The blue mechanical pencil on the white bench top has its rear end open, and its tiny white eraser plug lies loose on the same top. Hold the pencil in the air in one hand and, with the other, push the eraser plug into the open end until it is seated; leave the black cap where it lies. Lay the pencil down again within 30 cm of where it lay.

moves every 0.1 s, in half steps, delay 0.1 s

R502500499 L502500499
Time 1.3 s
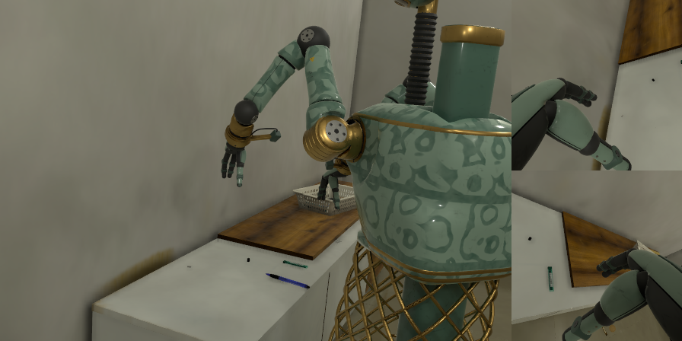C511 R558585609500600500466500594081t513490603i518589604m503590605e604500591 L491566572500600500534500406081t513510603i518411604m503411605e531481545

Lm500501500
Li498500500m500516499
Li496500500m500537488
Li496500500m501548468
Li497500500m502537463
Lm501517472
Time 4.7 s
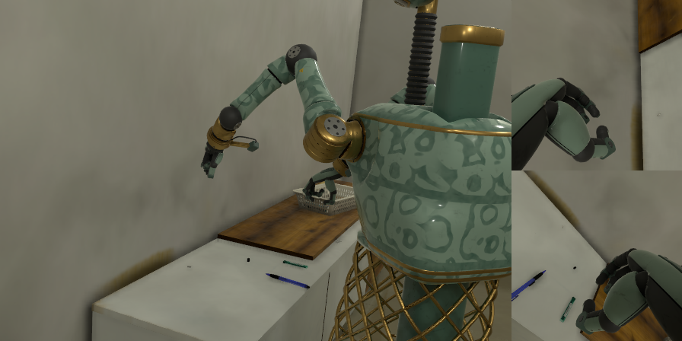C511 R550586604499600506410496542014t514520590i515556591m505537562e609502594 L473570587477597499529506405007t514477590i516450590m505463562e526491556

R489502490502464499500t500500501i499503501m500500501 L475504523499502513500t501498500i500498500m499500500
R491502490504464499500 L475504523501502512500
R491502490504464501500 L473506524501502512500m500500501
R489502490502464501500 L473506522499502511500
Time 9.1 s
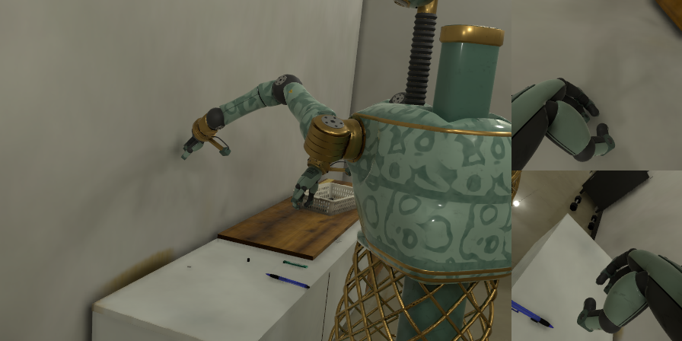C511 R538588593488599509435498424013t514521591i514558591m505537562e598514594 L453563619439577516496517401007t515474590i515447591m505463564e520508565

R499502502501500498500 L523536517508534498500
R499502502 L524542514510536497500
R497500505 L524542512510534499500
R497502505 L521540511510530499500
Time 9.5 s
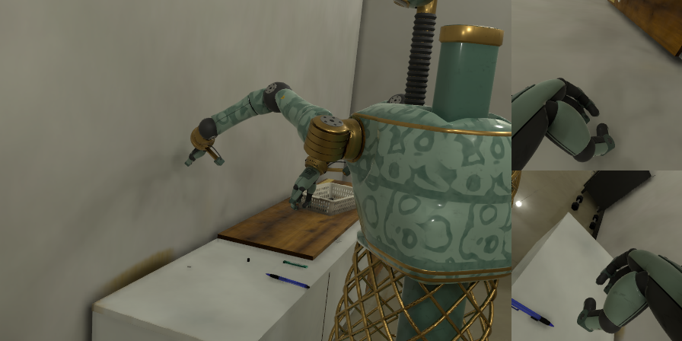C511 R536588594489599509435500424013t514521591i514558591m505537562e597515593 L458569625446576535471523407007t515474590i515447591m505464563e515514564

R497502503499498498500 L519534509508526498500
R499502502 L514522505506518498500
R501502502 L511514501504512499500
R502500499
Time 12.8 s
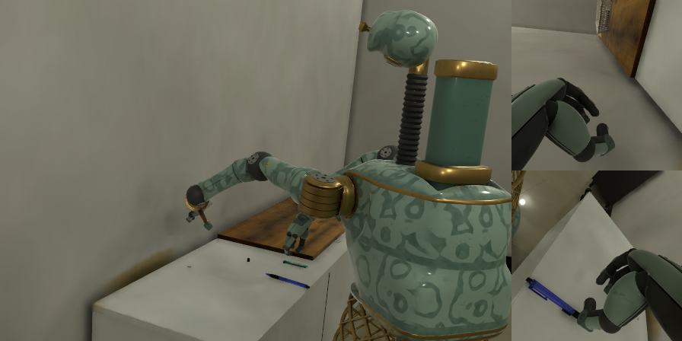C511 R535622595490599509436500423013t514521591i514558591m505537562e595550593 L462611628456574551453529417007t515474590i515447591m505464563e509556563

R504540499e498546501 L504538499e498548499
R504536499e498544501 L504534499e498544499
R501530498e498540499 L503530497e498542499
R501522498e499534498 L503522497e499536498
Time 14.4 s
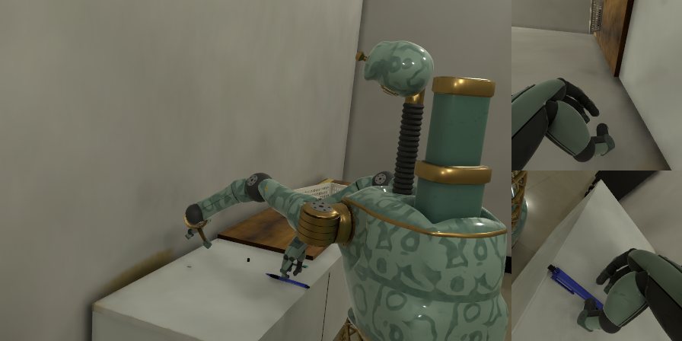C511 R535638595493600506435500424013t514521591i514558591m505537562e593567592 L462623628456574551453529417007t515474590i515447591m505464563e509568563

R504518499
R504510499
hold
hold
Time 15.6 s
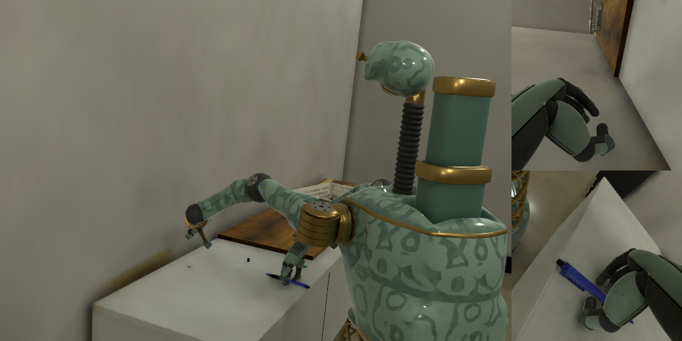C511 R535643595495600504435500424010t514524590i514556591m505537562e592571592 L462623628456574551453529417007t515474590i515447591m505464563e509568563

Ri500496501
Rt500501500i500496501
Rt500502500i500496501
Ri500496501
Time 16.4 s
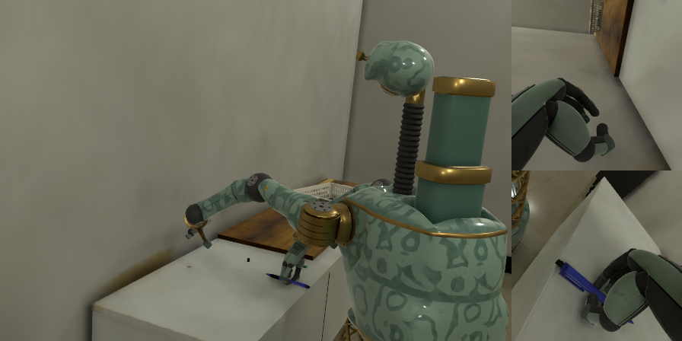C511 R535643595495600504435500424002t514528591i515548591m505537562e592571592 L462623628456574551453529417007t515474590i515447591m505464563e509568563

Ri500498499
Ri500497500m500500497
Rm500500497
hold
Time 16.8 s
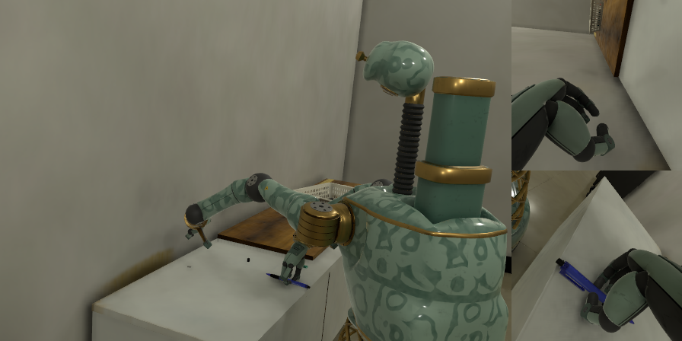C511 R535643595495600504436500424002t515528590i516547590m505537559e592571592 L462623628456574551453529417007t515474590i515447591m505464563e509568563

hold
R504500499t500504499m500500497 L499504498
R504498499 L499510498
R501492498 L498516501
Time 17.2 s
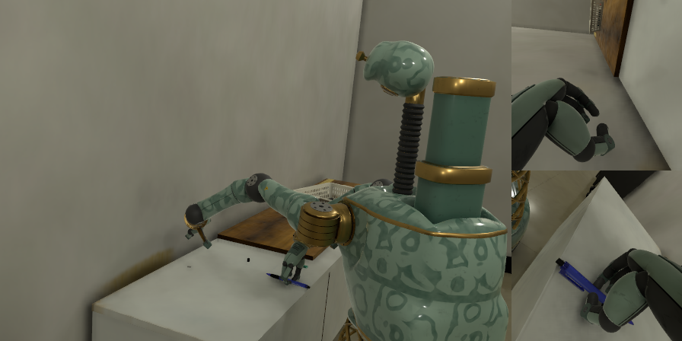C511 R535643595495600504436500424002t515528590i516547591m505537557e592571592 L462623628456574551453529417007t515474590i515447591m505464563e509569563

R501486498i501496499 L496522501
R503476497 L496524499
R503468497 L496526499
R502462499 L496526501
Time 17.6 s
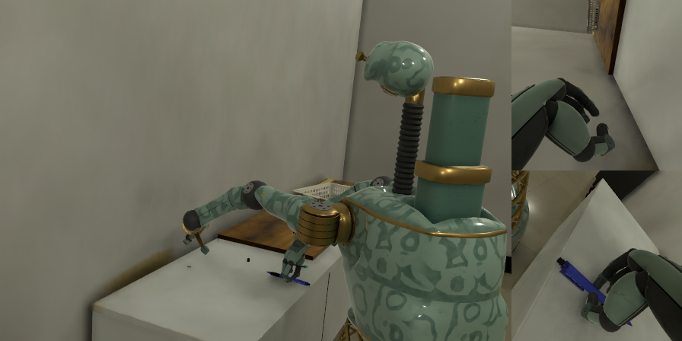C511 R535640595495600504436500424001t514529590i516547592m505537555e592569592 L461628628456574551453529417007t515474590i515447591m505464563e507574562

R502460499 L496524499
R503468497 L498518499
R503478497 L499510498
R504488499 L503504497
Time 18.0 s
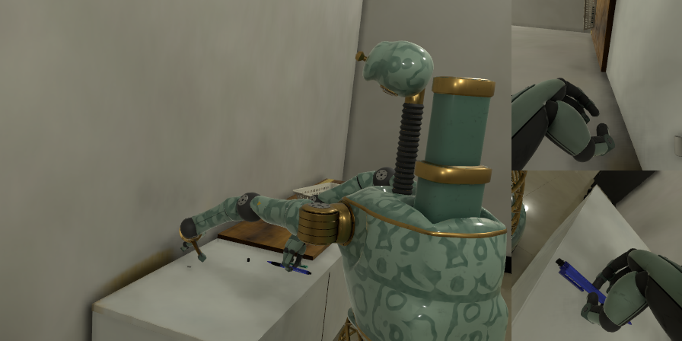C511 R535632595495600504435500424001t514529590i516547592m505537555e594563592 L459633629456574551453529417007t515474590i515447591m505464563e504581560

hold
hold
R501500498
hold
L504498493499498496500
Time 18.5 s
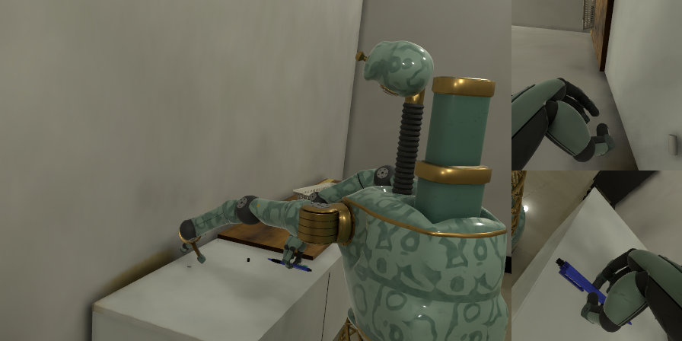C511 R535631595495600504435500424001t514529590i516547592m505537555e594562592 L459634629456574551453529417007t515474590i515447591m505464563e504582560

L504498491496496493500
L503498487493492487500
L504498482491486482500
L503500481490482478500
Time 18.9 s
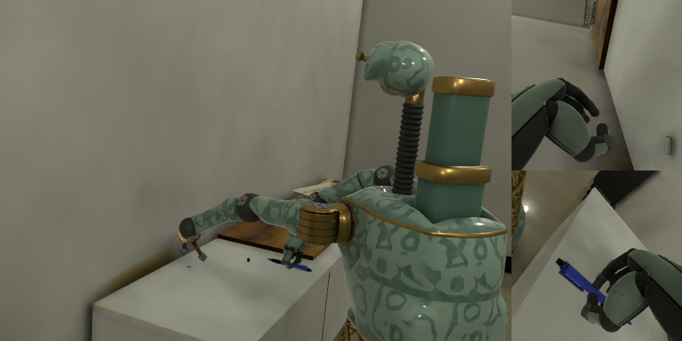C511 R535631595495600504436500424001t514529590i516547592m505537555e594562592 L459634627460579546459529414007t515474590i515447591m505464563e504580560

L503500479489480474500
L502500475487480473500
L502500475487480473500
Ri500496497m500501499 L502502477487478473500
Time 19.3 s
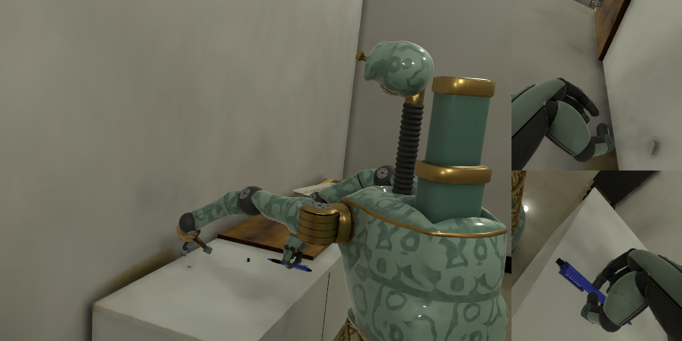C511 R535631595495600504435500424001t514529590i516547592m505537555e594562592 L459635623469588535476528407007t515474590i515447591m505464563e505576561

L502502477487478473500
L502502477487480473500
L502500477487480473500
L502502475487478473500
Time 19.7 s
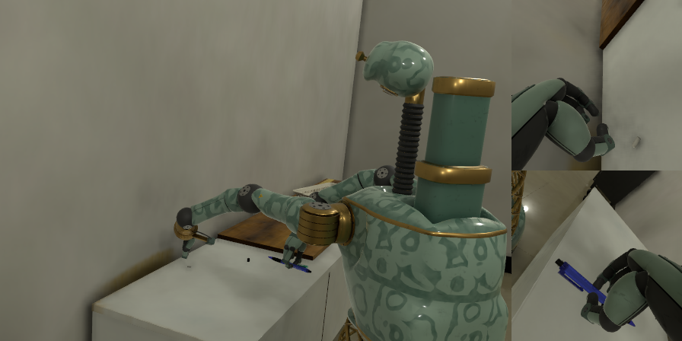C511 R535631595495600504436500424001t514528590i516547591m505538554e594562592 L459636618486597520498520402007t515474590i515447591m505464563e505575561

L502502475488478472500
L502502475488480472500
L502502477487480473500
L500502477487480474500
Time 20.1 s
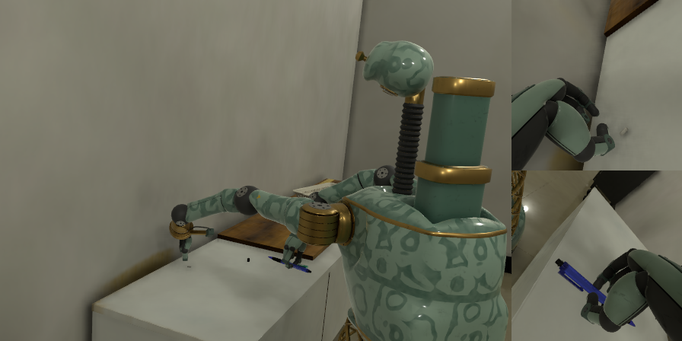C511 R535631595495600504436500424001t514528590i516547591m505538554e594562592 L459637612504599510517509402007t515474590i515447591m505464563e503576559

L503502481490484478500
L504500484494488485500
L505500488496492491500
hold
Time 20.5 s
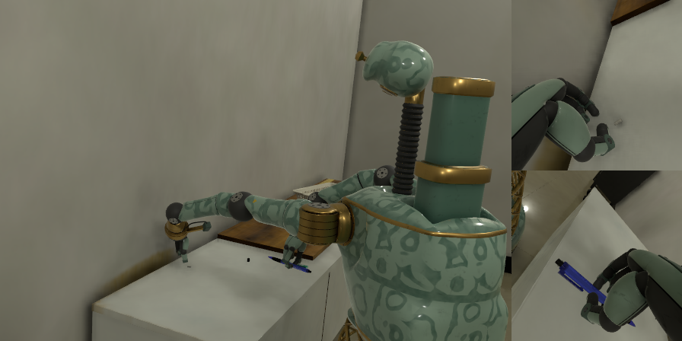C511 R535631595495600504436500424001t514528590i516547591m505538554e594562592 L459638609518598504528499404007t515474590i515447591m505464563e500579556

L505498495
hold
hold
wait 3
L507496496
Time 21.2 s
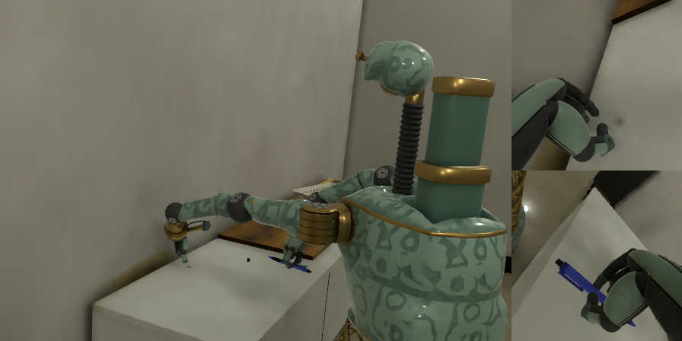C511 R535631595495600504435500424001t514528590i516547591m505538554e594562592 L459638609519598503529498404007t515474590i515447591m505464563e499580555

hold
hold
hold
L510502497
L515508500502502501500
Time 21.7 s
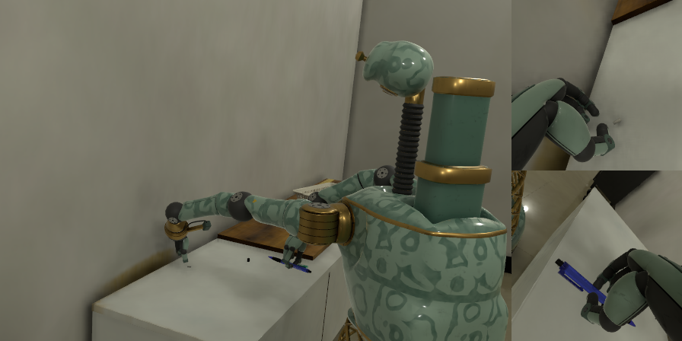C511 R535631595495600504436500424001t514528590i516547591m505538554e594562592 L459637609519598503529498404007t515474590i515447591m505464563e499579556

L519512501503502503500
L519516501501502504500
L516518500501502504500
L510516497
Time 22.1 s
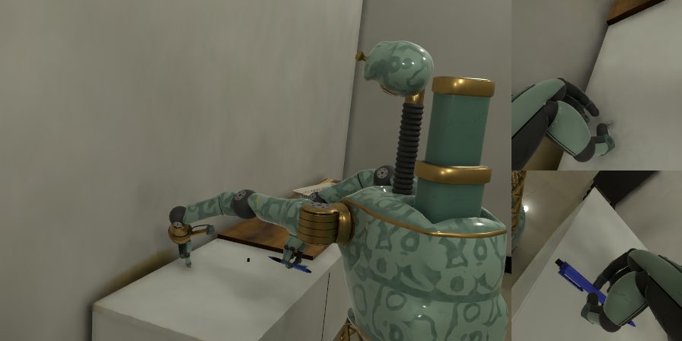C511 R535631595495600504436500424001t514528590i516547591m505538554e594562592 L462640610518598504528499404007t515474590i515447591m505464563e502578558

L506510498
L505506497
hold
hold
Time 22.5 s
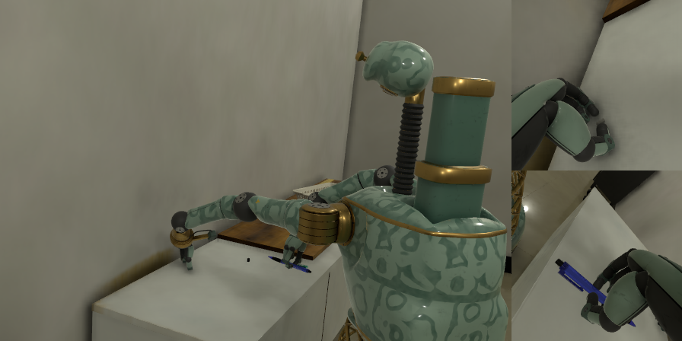C511 R535631595495600504436500424001t514528590i516547591m505538554e594562592 L463643610517598505527500404006t515474590i515447591m505464563e503580559

L503500497t499500501
hold
hold
hold
Lt499497500i500504500
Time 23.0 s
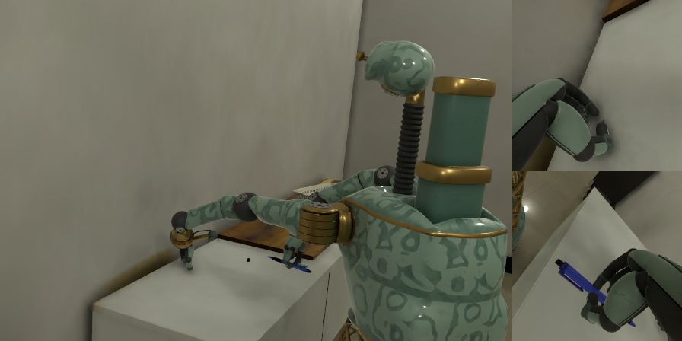C511 R535631595495600504436500424001t514528590i516547591m505538554e594562592 L463643610517598505527500404006t515474590i515447591m505464563e502580559

hold
Lt500497500i500505500
Lt500497500i500504500
Li500504501
Lt500498501i500504501
Lt500497500i500504500
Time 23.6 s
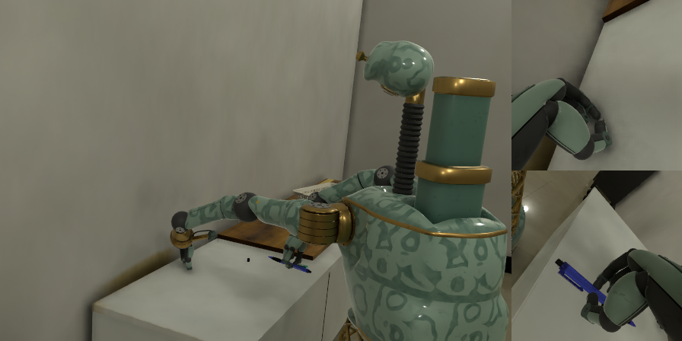C511 R535631595495600504436500424001t514528590i516547591m505538554e594562592 L463643610517598505527500404000t514470590i515453591m505464562e502580559

Lt500497501i500504500
Lt500496500
Lt500500499i500502499
Lt501498498i501504497m500500498
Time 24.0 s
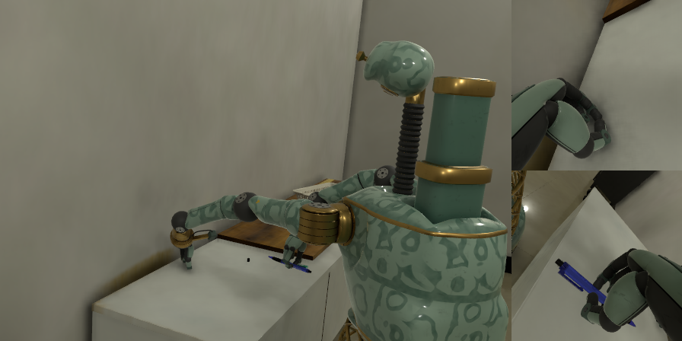C511 R535631595495600504435500424001t514528590i516547591m505538554e594562592 L463643610517598505527500404000t514468591i516456592m505464562e502580559

Lm500500497
Lt501496499i501504498
L503496497m500500497
L503490497
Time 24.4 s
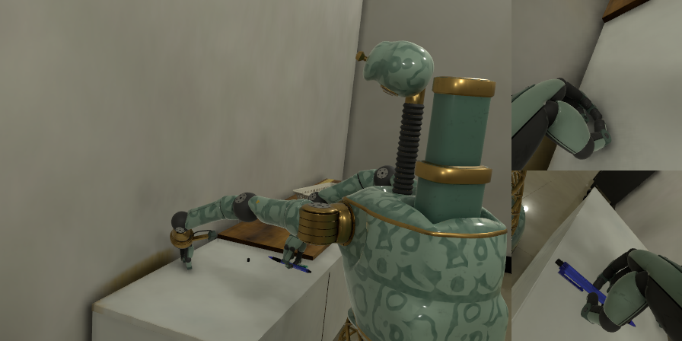C511 R535631595495600504436500424001t514528590i516547591m505538554e594562592 L463643610517598505527500404000t515468590i516456591m505464560e502580558

L501484496t500497498m500500497
L494480493t500498499i500503499
L487478491m500499498
L485480490m500499500
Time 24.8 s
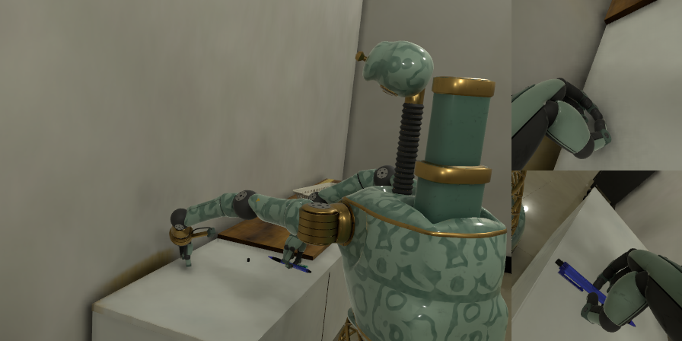C511 R535631595495600504436500424001t514528590i516547591m505538554e594562592 L462641610517598505527500404000t515468590i516456592m505464557e502578558

L490486492
hold
hold
hold
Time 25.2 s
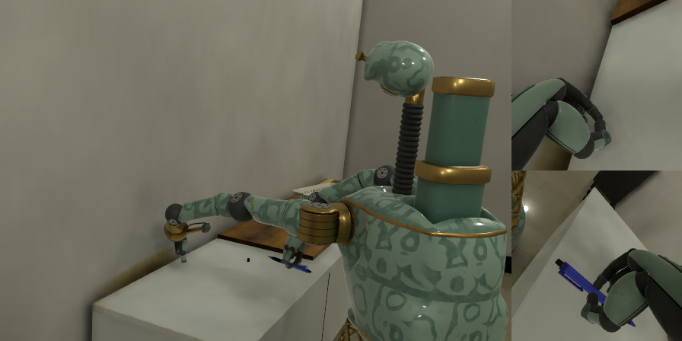C511 R535631595495600504436500424001t514528590i516547591m505538554e594562592 L459638609517598505527500404000t515468591i516456592m505463556e499579556

R501500496501504502500t501505499i501494497 L507494494500498500500
R500498494499508502500 L510488491499496498500i501503498
R497496490498512507500t501506498m500500499 L518484483495494495500
R494496487498516509500 L528482472491490490500
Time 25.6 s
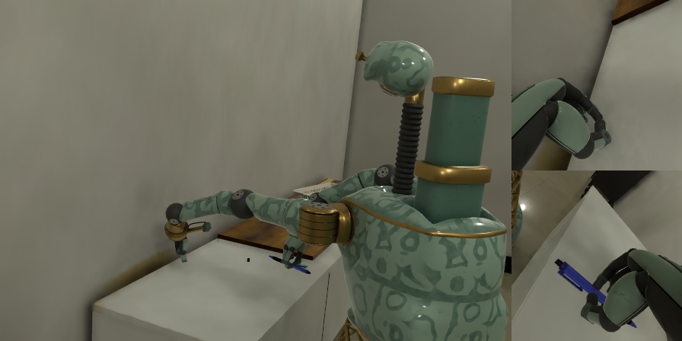C511 R535631595494600504433499425002t515528591i516546591m505538554e594561592 L459637608517598505529499404000t515468591i516456592m505463557e501577557

R493496483499522511500 L537482461486484487500
R491496482497526513500 L544484453483480484500t500497498
R491494480495526514500 L547486450480478480500t500496498i500504498m500500499
R489494480495526514500 L546488448480478480500i500504497m500500498
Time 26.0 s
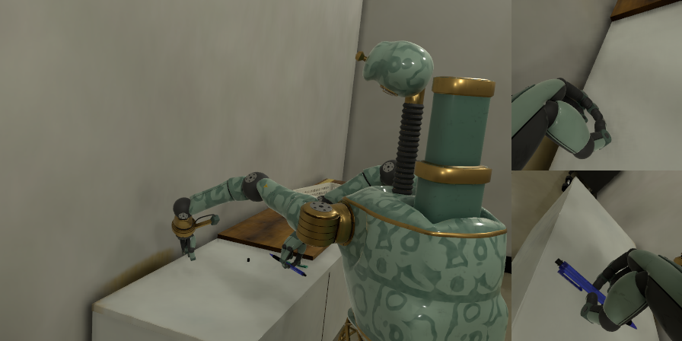C511 R533630592487599504423492437001t515528591i516546591m505538553e598558593 L467634601526596498538488408000t515468591i516456592m505463557e508566562

R489496480497526513500 L546490448480478480500t500495498i500505497
R491496480497526513500 L546490448480478480500t500494497i501505496m500500498
R491496480497526513500 L546490448480478480500t501494497i502506496m500500498
R489496480497526513500 L546490448480478480500
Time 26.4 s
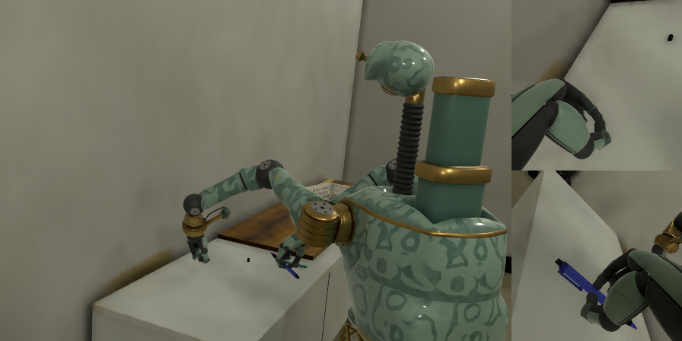C511 R530629587478597505413483454001t515528591i516546591m505538553e602557595 L477631590541591491550469419000t515468591i516456592m505463555e515559565

R489496480497526513500 L546490448480478478500
R491496480495526514500 L546490448480478478500i498506496
R491496480495526514500 L546490448480478480500
R489496482497526513500 L546490448480478480500
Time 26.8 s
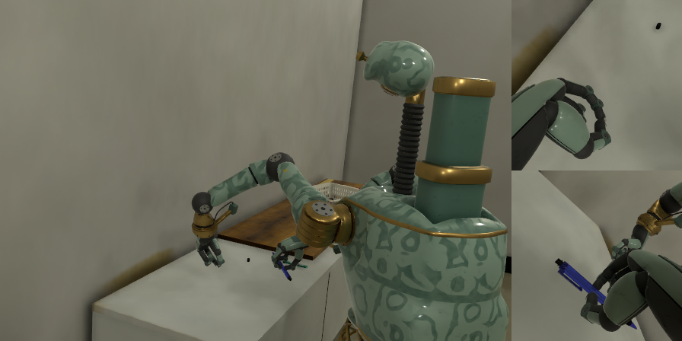C511 R527628584471595507408474470001t515528591i516546591m505538553e605562598 L486629580554583487556453432000t514468591i520457592m505463553e521555566

R489496480497526513500e502542508 L546490448480478480500
R489496480497526513500e495546503 L546490448480478480500
R489496482497526513500e492546500 L546490446480478480500
R489496480497526513500 L546492446480478480500
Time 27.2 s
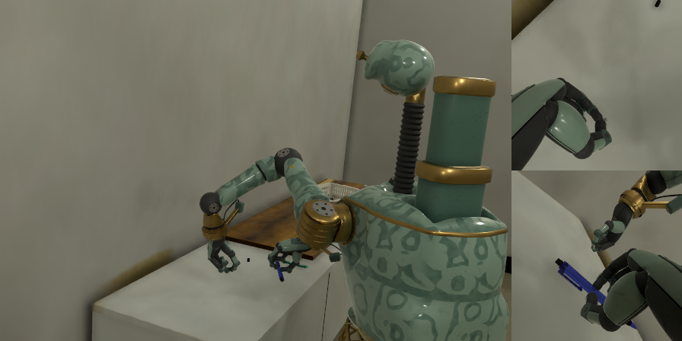C511 R524627580464593511407465489001t515528591i516546591m505538553e605570599 L496626569567573486558436450000t515468591i516457592m505463553e525551566

R489496480497526513500 L546492448480480480500
R489496480497526513500 L547490450480480480500
R489496480497526513500 L543490458483480482500
R489494480497526513500 L537492467486484485500
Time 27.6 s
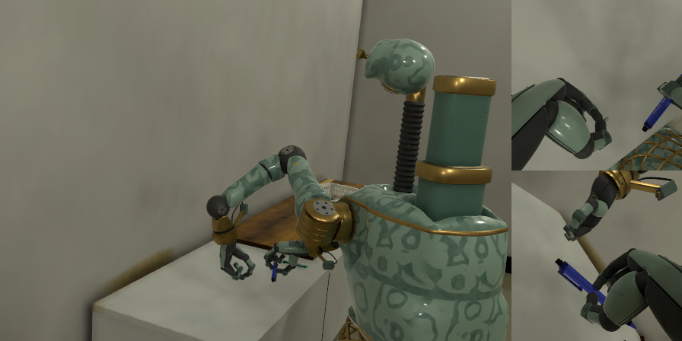C511 R521626575457589518411455510001t515528591i516546591m505538553e602578598 L508624556581558490554421472000t515469591i516457592m505463553e527550566

R491496482497524511500 L528496482489490490500i501504498
R492496486496520509500 L521498494492494494500t500496498i500503499
R495498489498514509500 L513498503i500502499m500500501
R498498492500510506500 L506500507499500498500m500500502
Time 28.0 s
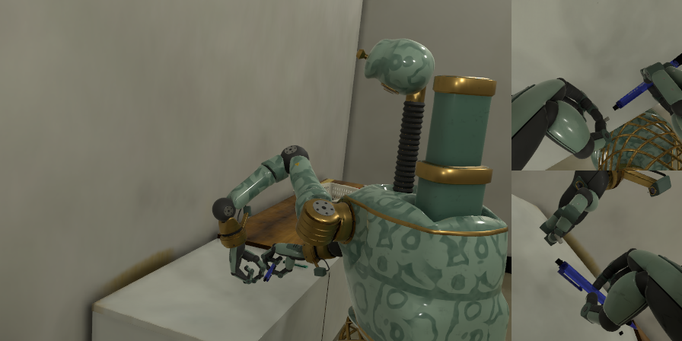C511 R518625572454586523419449527001t515528591i516546591m505538553e596584594 L514622552586551493549415484000t515468591i516456592m505463553e529550566

L503500505
Lt500497498m500500502
hold
hold
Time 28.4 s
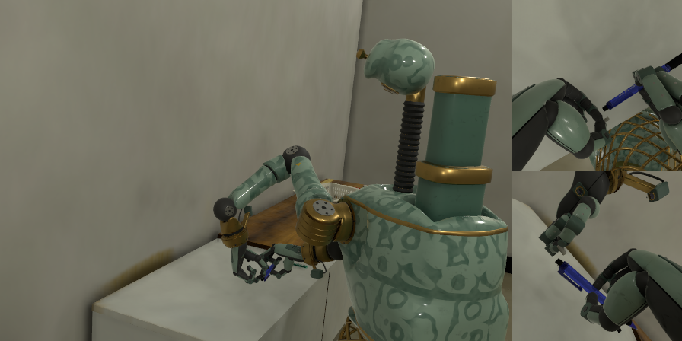C511 R518625571453584525421447531001t515528591i516546591m505538553e594586592 L515622553586550493548414484000t515468591i516456592m505463555e529550567

hold
hold
R500500500 L498502501
L496502501
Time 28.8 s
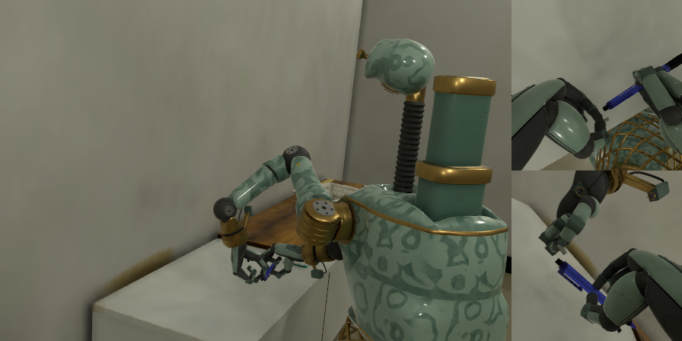C511 R518625571453584525421447531001t515528591i516546591m505538553e594586592 L515622553586550493548414484000t515468591i516456592m505463556e529550567

R500500500
hold
R502500499
hold
L501500498502498499500
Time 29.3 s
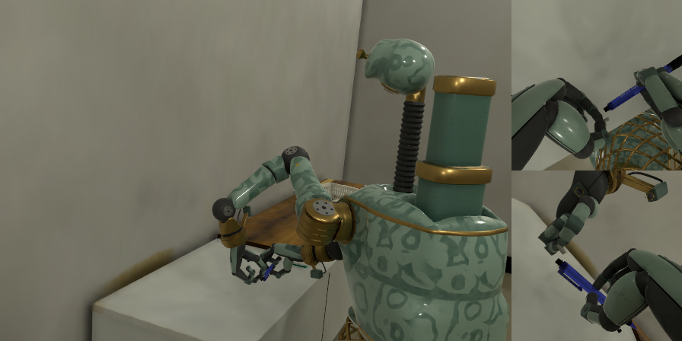C511 R518625571453584525421447531001t515528591i516546591m505538553e594586592 L514623553586550493548414484000t515468591i516456592m505463556e529551567

L501502496502496499500
L498508494508488498500
L497514497515480494500
L498516499518476491500
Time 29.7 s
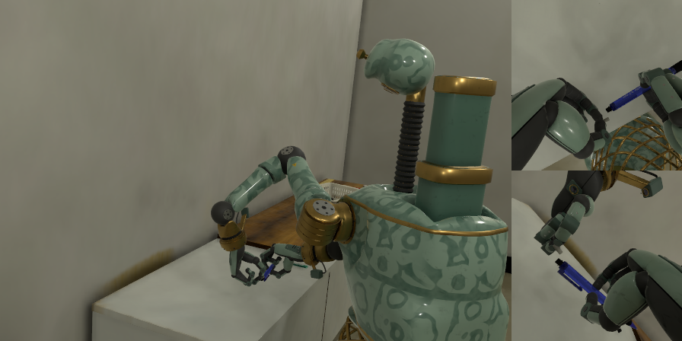C511 R518625571453584525421447531001t515528591i516546591m505538553e594586592 L514624553587549498548414483000t515468591i516456592m505463556e526551566

L498514499517478493500
L499510498512486497500
L502504499504494499500
L502500499
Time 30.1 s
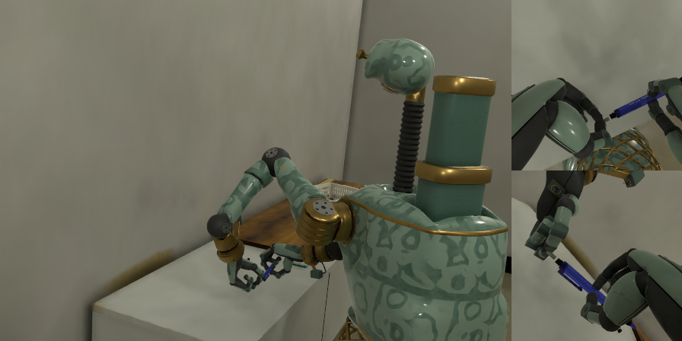C511 R518625571453584525421447531001t515528591i516546591m505538553e594586592 L513626553588544517547414480000t515468591i516456592m505463556e517552563

hold
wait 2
L501500502
hold
hold
